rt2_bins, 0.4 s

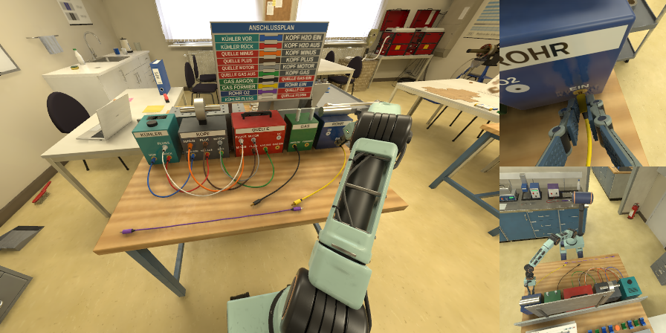R 673 -470 58, 56 -11 -82, 0 -99 14, 14. Base. Head -9 41. Camera 3 123 546, 74 -11 -66, -15 -99 0

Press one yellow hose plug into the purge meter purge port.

0 139 128 128 128 127 129 255 128 128 128 128 128
